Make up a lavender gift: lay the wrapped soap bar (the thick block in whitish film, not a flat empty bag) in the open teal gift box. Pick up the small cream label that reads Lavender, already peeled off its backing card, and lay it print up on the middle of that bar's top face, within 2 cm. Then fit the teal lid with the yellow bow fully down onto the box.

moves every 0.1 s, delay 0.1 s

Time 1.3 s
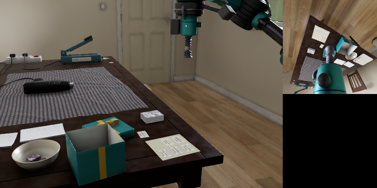C518 R528527413500600500454500411040e577501458

hold
R499503506500502500500
R497509514500504500500
R495517526500507500500
R493523536500511500500
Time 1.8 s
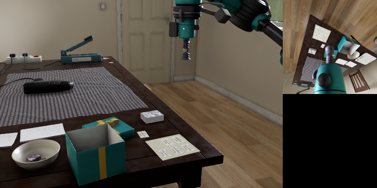C518 R527530417500600500451500413040e578502460

R493526543500513500500
R492528545500514500500
R491529546500514500500e512515513
R491529546500514500500
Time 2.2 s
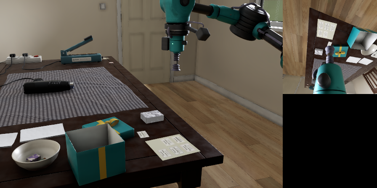C518 R522544439500600499432500426040e584512468

R492529546501514500500
R492529546501514500500
R492528545500514500500
R492529545500514500500
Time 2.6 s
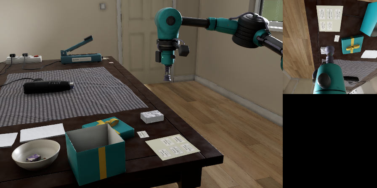C518 R518557459501600499418500443040e586519472

R491529546501513501500
R491529546501513501500
R492529545501514500500
R491529545501514500500
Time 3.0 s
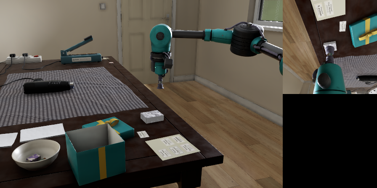C518 R514570479501600500408500461040e583526473

R491530544500514500500
R492531541500513501500
R493530533501511501500
R495526522501509500500
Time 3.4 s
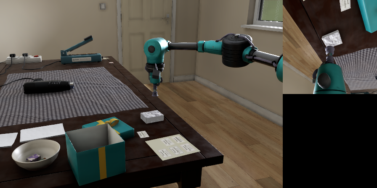C518 R511583497501600500402500480040e574535470

R496519512501506500500
R497511505501503501500
R498505501500501501500
hold
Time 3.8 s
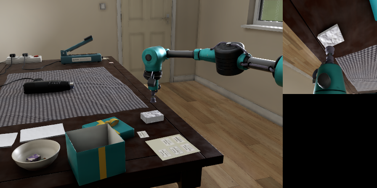C518 R509589501500600500401500486040e571539468

hold
hold
R501502500
R501510500
R501520500500500500460
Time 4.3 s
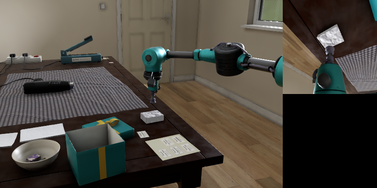C518 R510590501500600500401500486040e571540468

R501525500
R501526500
R500520500
R500512500
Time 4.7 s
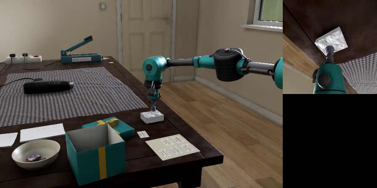C518 R510599501500600500401500486000e571545467

R500505500
hold
hold
R500495499
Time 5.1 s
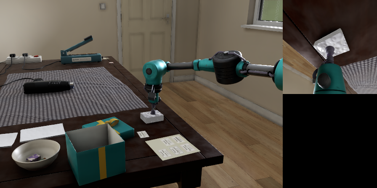C518 R510602501500600500401500486000e570546467

R498486495
R493475486
R488468476500499500500
R483471466e496478498
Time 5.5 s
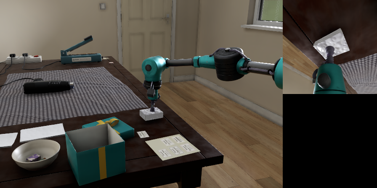C518 R508594496500600500401500486000e571540468

R479476459500499500500
R477481456500499501500
R477484455
R478485455500499501500
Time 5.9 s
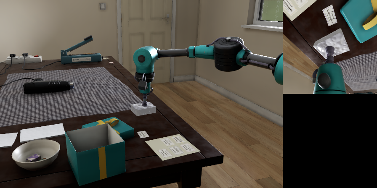C518 R499585478499600501401499484000e567534464

R477485454500498501500
R477486454
R477486455499499500500
R477486455499499501500
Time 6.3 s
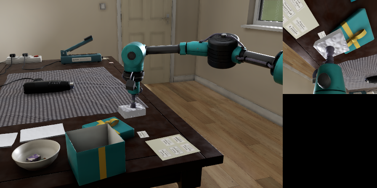C518 R489578458498600501402499482000e559530456

R477486455500499501500
R477486455500499501500
R477487454500498501500
R478489455
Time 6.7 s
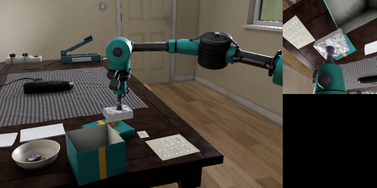C518 R479572437497600500402498481000e549529442

R479492458
R483499467500499501500
R488506477
R494507488
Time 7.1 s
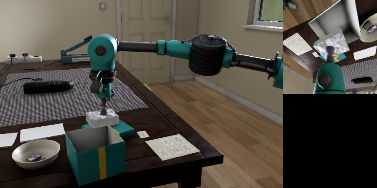C518 R472570422497600500402497479000e543530429

R498506496
hold
R500501500
hold
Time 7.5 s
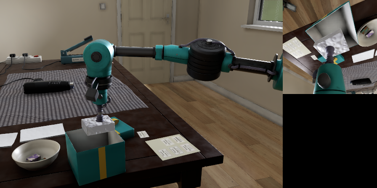C518 R471572418496600500402496479000e542531426

hold
R500507500
R499516500
R499527500
R500534500
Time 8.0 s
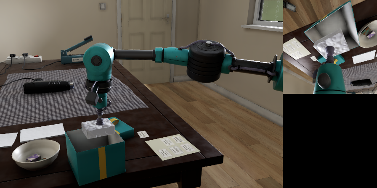C518 R470576418496600500402497479000e542533426

R501539500500499500500
R500539500
R500533500
R500525500
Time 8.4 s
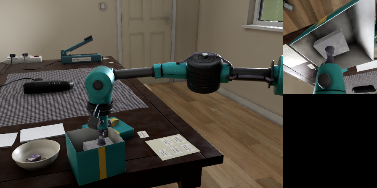C518 R470594418497600500402497478000e541544426

R500517500
R500510500
hold
R500502500
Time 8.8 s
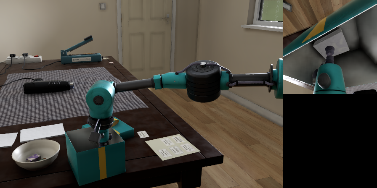C518 R470600418497600500402497478000e541547425

hold
hold
R500501500500500500530
hold
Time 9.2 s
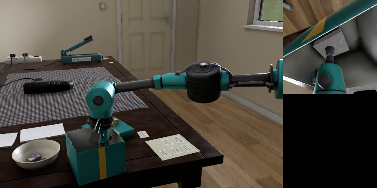C518 R470601418497600500402497478000e541547425

hold
hold
hold
hold
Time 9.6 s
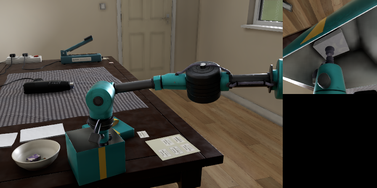C518 R470601418497600500402497478040e541547425

R500496500
R500487500
R500477501500502500500
R500470501500506500500
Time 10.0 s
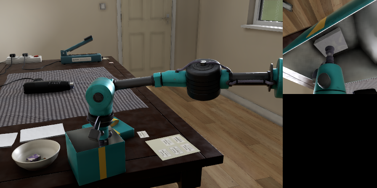C518 R470597418497600500402497478040e541545426

R502467502500510500500
R504467506500515499500
R507471512500518499500
R510478518500518500500
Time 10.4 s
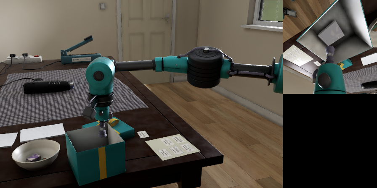C518 R472581421497600501400497500040e543535430

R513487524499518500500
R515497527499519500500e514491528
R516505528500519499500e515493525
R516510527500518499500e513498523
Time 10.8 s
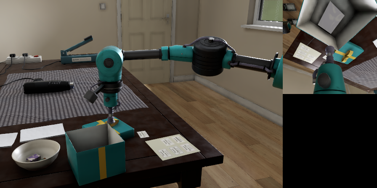C518 R478579433498600501404498529040e549531442

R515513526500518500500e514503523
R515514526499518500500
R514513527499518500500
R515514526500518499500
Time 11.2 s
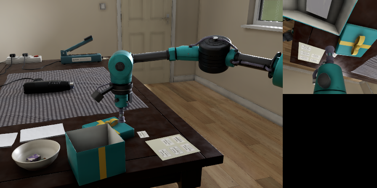C518 R484584443498600501414498551040e553532450

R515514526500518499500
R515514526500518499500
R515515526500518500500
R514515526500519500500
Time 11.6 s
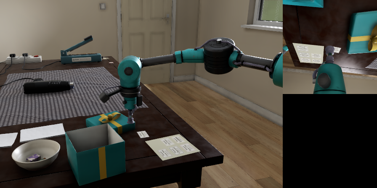C518 R491591456499600501434499575040e561535459

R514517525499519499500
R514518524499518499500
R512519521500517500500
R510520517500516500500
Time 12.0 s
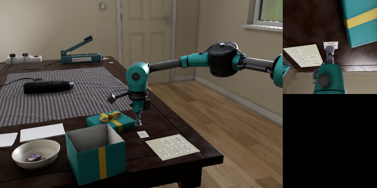C518 R497599467500600500458500591040e565540463

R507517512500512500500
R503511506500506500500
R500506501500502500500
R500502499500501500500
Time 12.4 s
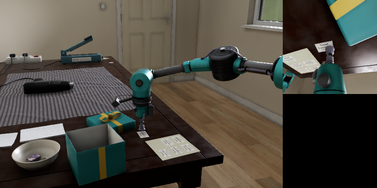C518 R498605470500600500469500595040e566543464

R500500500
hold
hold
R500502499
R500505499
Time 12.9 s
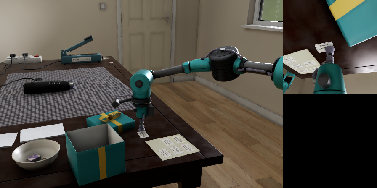C518 R498605470500600500469500595040e566543464

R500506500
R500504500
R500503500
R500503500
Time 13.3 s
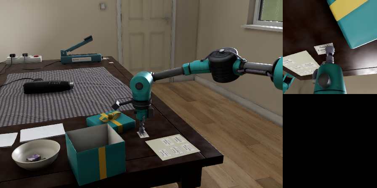C518 R498607470500600500469500595040e566544464

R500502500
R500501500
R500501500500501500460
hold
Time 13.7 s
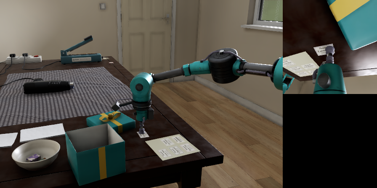C518 R498608470500600500469500595040e566544464

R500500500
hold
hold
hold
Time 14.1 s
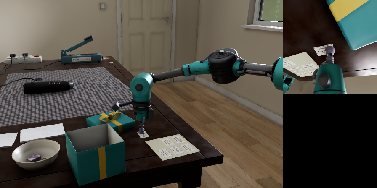C518 R498608470500600500470500595000e566544464

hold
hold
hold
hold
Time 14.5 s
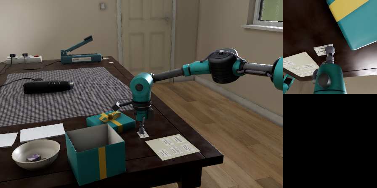C518 R498608470500600500470500595000e566544464

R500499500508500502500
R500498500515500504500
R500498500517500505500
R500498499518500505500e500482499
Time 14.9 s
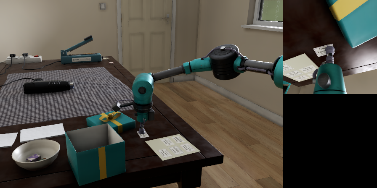C518 R498607470495598518470482594000e567540465

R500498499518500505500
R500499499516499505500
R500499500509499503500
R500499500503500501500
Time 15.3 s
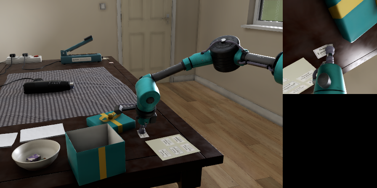C518 R498607470487592538472460587000e566534463

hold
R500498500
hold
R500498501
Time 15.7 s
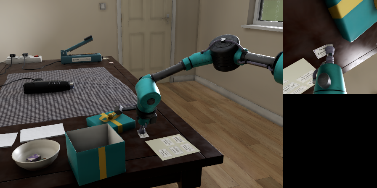C518 R499607470487591539472459587000e566534463

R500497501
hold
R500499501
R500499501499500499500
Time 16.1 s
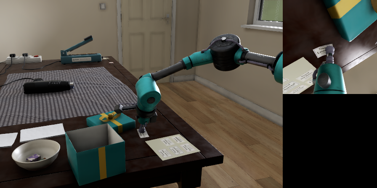C518 R498606470487591539472459587000e566533464

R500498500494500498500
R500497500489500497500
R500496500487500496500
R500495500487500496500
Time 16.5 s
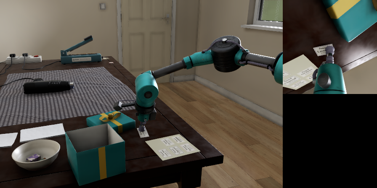C518 R498604470491595528471470591000e567535464

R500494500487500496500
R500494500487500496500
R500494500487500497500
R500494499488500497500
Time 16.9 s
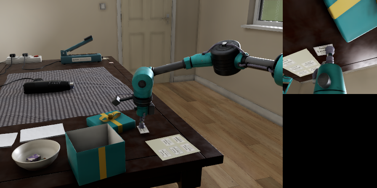C518 R498602470497600509470491595000e567538465

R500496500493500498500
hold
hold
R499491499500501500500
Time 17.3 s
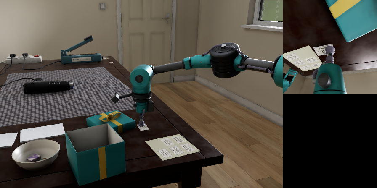C518 R498600470500600500470500595000e567540464

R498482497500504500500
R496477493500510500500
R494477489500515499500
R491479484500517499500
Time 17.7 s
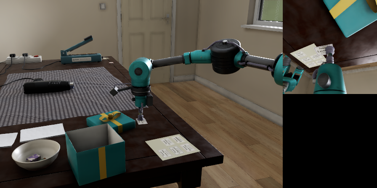C518 R497593468500600500480500598000e567537464

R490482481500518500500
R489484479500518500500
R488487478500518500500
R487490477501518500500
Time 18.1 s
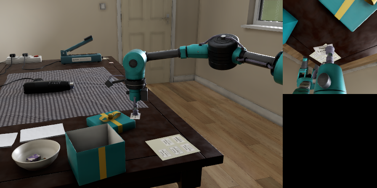C518 R493585459500600500507500600000e563532461

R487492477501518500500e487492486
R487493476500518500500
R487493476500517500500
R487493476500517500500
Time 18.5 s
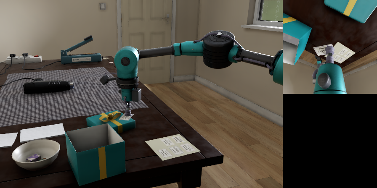C518 R487581447500600500537500593000e556529453

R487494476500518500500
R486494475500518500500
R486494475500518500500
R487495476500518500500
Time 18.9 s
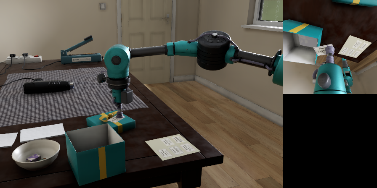C518 R481578438501600500558500581000e552529446

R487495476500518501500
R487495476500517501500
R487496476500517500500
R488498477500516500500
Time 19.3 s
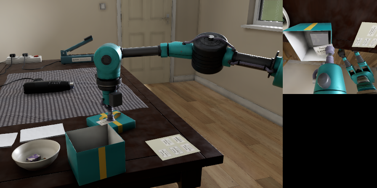C518 R475576425500600500580500560000e545530434

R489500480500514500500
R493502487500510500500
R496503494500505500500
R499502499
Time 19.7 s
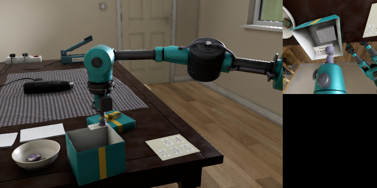C518 R472576419500600500588500547000e542532427

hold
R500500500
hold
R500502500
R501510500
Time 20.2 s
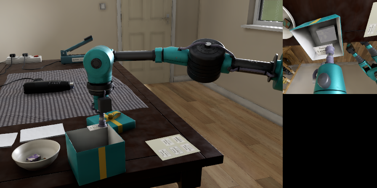C518 R472577419500600500588500547000e542533426

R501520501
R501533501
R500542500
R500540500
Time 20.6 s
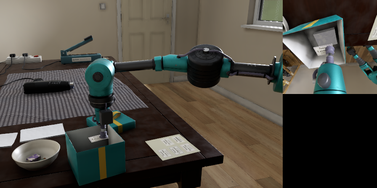C518 R472590419500600500588500547000e542539427

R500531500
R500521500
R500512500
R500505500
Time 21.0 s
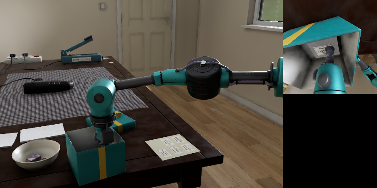C518 R472600419500600500588500547000e541545426

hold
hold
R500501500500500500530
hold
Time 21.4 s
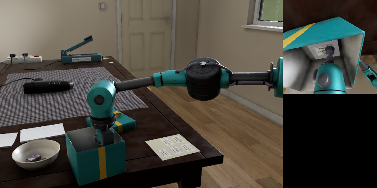C518 R472601419500600500588500547000e541545426

hold
hold
hold
hold
